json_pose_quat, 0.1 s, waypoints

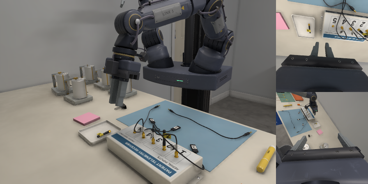R 388 -205 470, 68 43 -59, 71 -58 40, 110. L 716 145 140, 29 -4 -96, 13 99 0, 22. Camera 1085 552 346, -72 -62 -32, -65 76 -4
{"right": {"position": [0.388, -0.205, 0.470], "rotation": [0.012, -0.765, -0.460, -0.451], "gripper": 0.110}, "left": {"position": [0.716, 0.145, 0.140], "rotation": [0.149, 0.065, 0.987, -0.008], "gripper": 0.022}}

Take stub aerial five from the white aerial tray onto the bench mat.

{"right": {"position": [0.388, -0.205, 0.471], "rotation": [0.011, -0.765, -0.460, -0.452]}, "left": {"position": [0.713, 0.081, 0.066], "rotation": [0.153, 0.060, 0.986, -0.009]}}
